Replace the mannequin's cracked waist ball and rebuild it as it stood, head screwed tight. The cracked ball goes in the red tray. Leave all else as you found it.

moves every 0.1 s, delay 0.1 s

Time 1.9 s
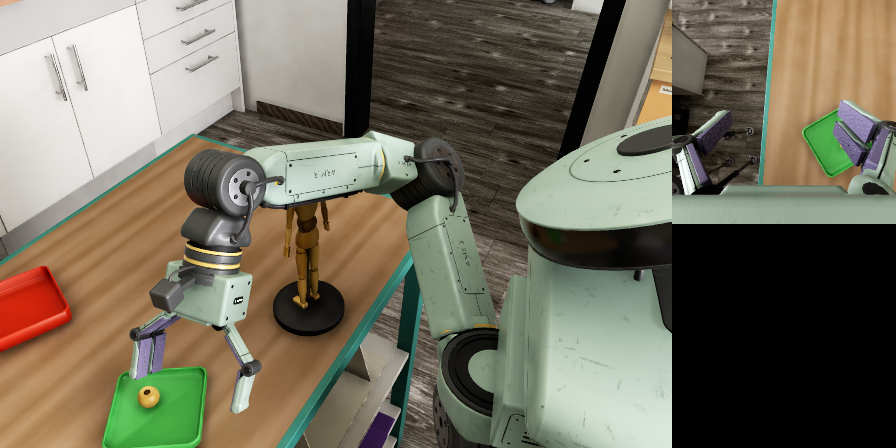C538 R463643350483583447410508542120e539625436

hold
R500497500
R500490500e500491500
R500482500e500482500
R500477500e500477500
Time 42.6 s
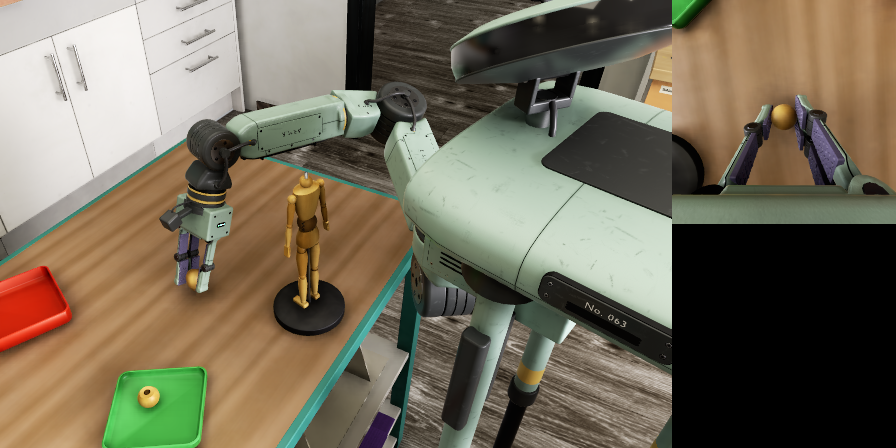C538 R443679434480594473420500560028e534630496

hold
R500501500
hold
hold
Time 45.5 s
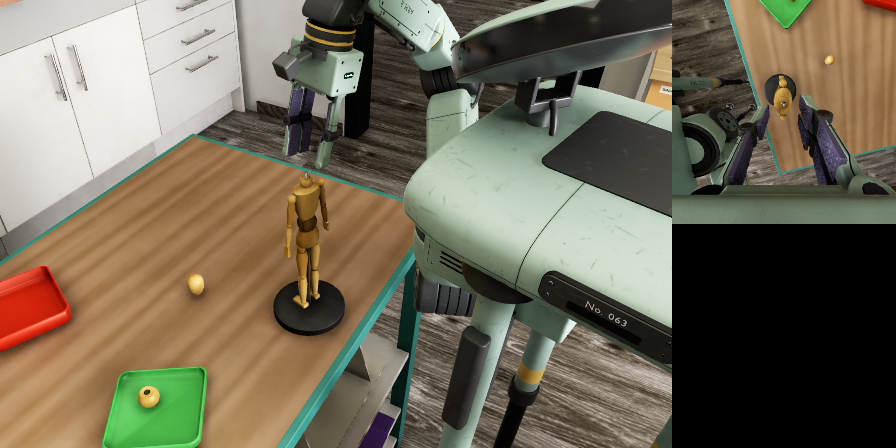C538 R496607426483598489426495567038e555603484

hold
hold
R499509499500500497491
R498517499501499495500
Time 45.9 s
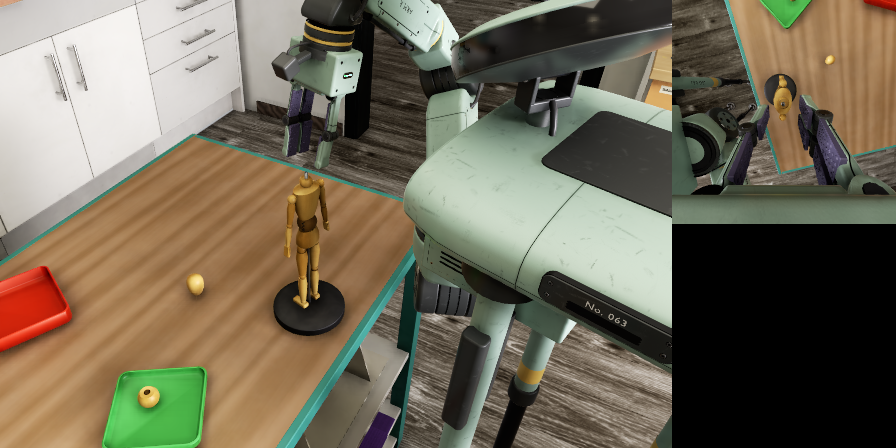C538 R496607426484598489426496567038e555603484

R497520498501499495500
R498517498501500497500
R499512499501500498500
R500508500
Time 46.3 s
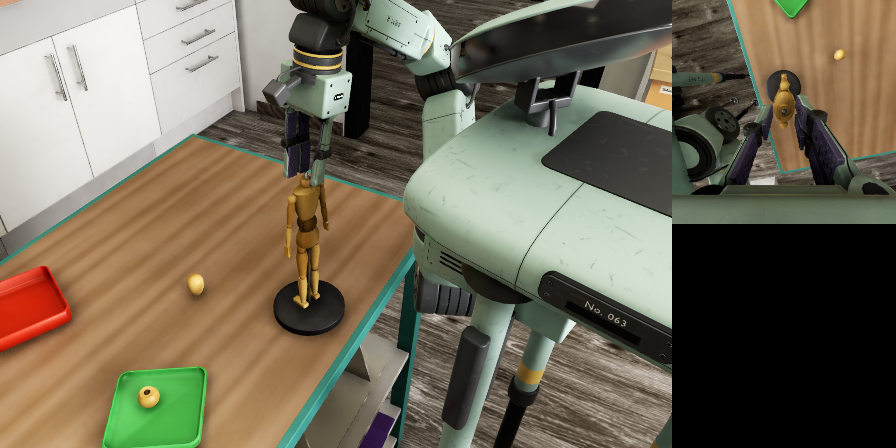C538 R495616425491599491425499566029e553604485

R500505500500500499500
hold
hold
R500499500500500500480
hold
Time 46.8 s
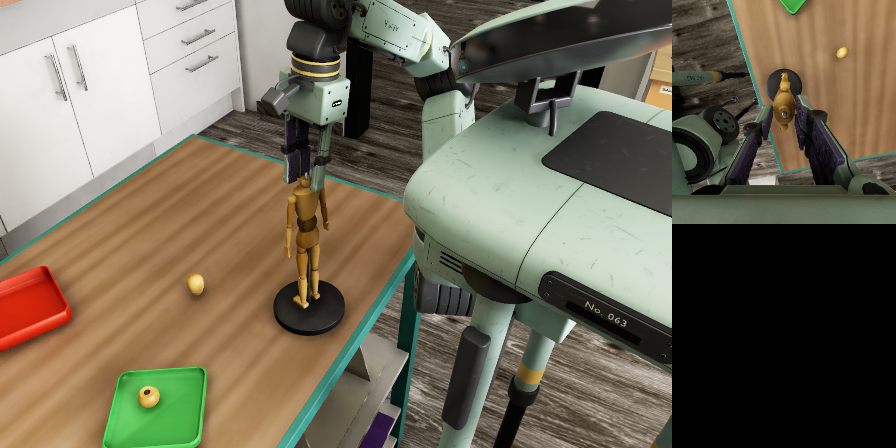C538 R495617425492599491425500566029e553605485

hold
hold
hold
hold
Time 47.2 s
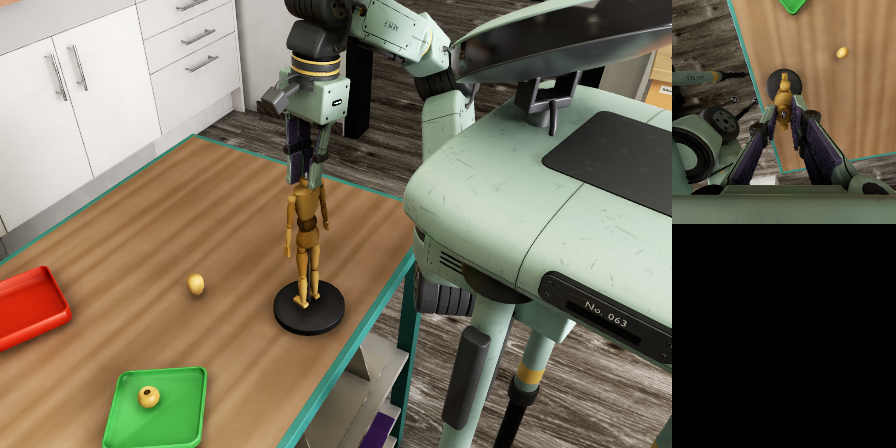C538 R495617425492599491425500566018e553605485

hold
hold
hold
hold
R500494500
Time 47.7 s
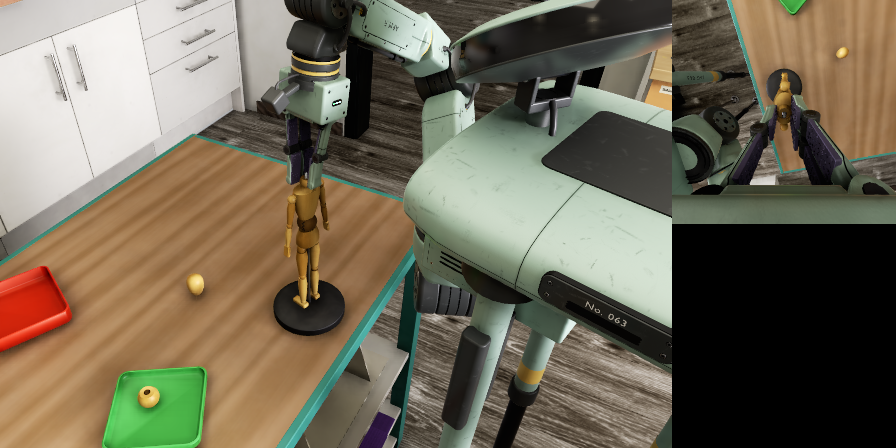C538 R495617425492599491425500566017e553605485

R500488500
R500485499
R500484500500500501500
R499485504499501504500
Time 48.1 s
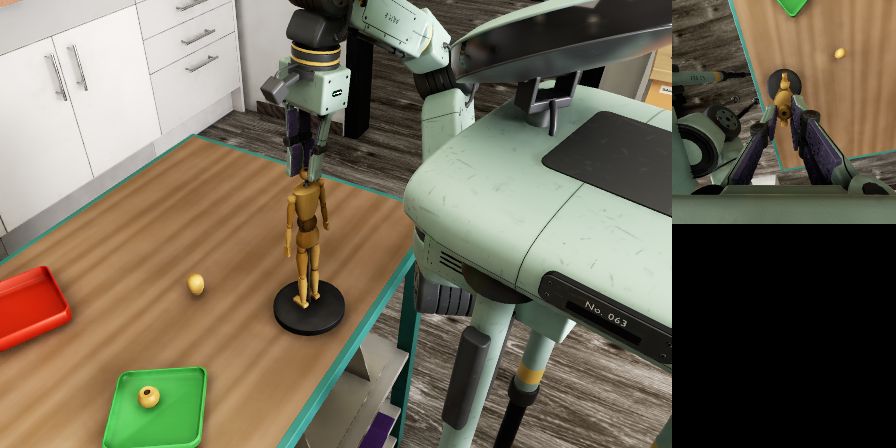C538 R495612425492599491425500566017e552602483

R498488510498504506500
R495499523498509504500
R490511535499513501500
R485523538500516498500
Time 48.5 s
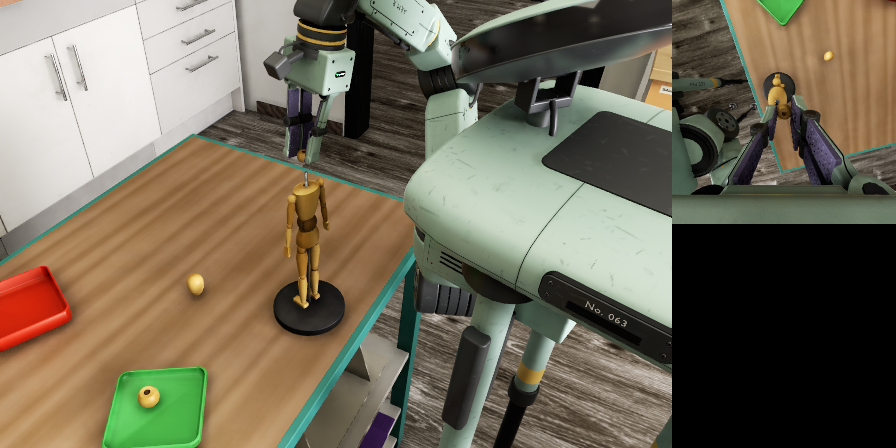C538 R493609432485598489432498573017e557606486

R482530533501518498500
R480537525501518498500
R478543518500518499500
R476546512500518499500e506505502
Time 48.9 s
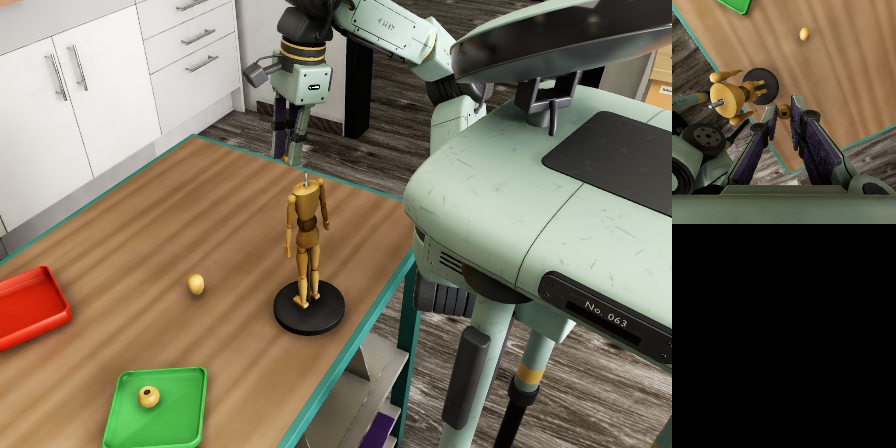C538 R485623445486599493453500588017e560610488

R476548509500518499500
R477547507500517499500e492510507
R477547507500516499500e484517512
R476548507500516500500e483516510
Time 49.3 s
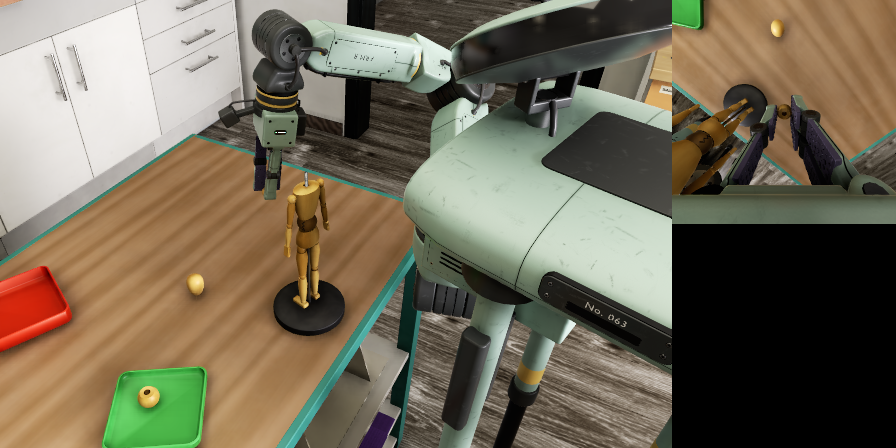C538 R476641449487599496475501597017e559612490

R476548507501517500500e480522511
R477547506501517500500e480521510
R478546505500515500500
R484540504500511500500
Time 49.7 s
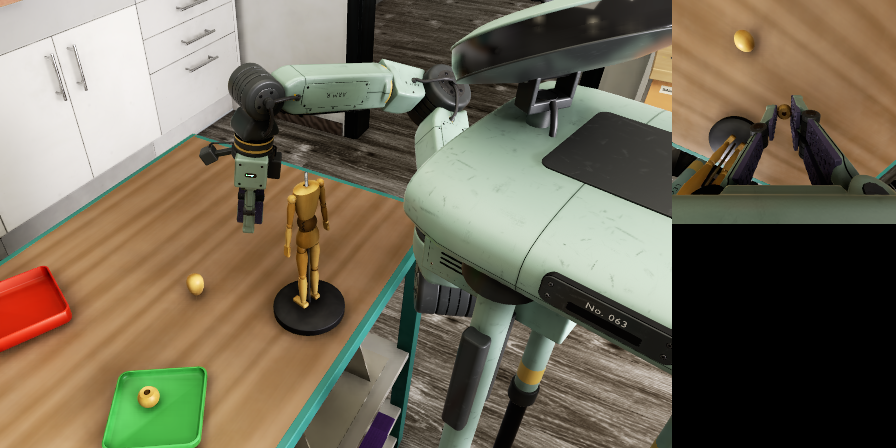C538 R466662452488599499499500600017e551621494

R490536502500507501500
R495530501500504501500
R498525500
R499518500
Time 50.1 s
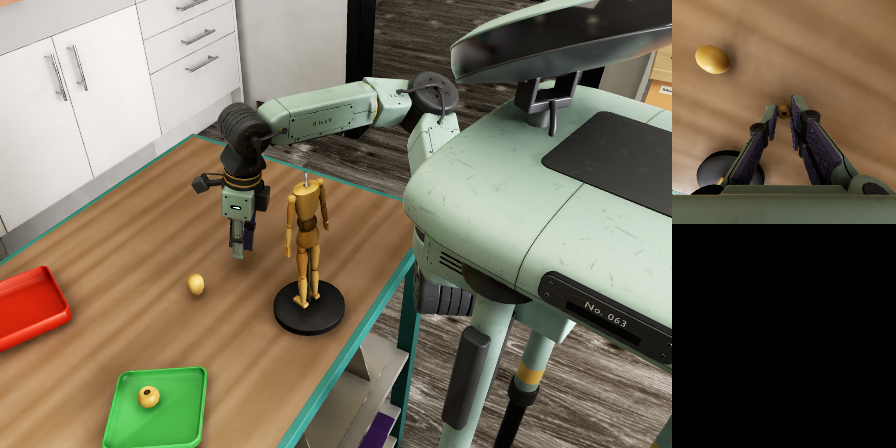C538 R461677453488599501511501599017e548625496

R499510500500500500514
R500504500
hold
hold
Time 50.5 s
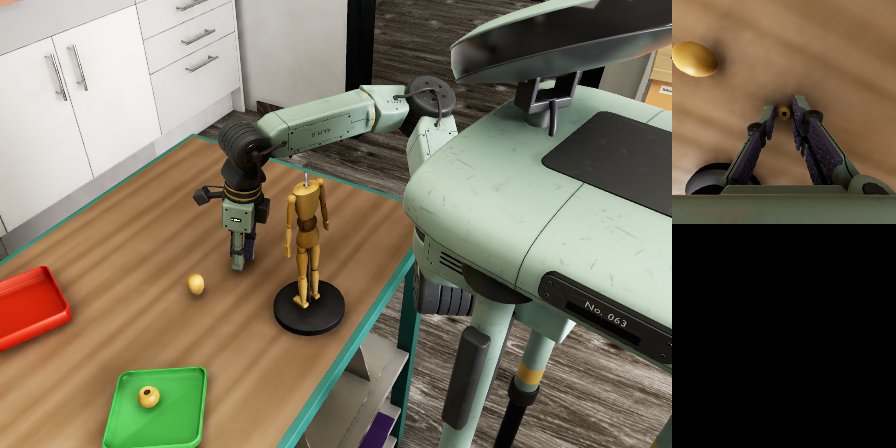C538 R461683453488599501511501599029e547627496

hold
hold
R501487500
R504473501501500501540
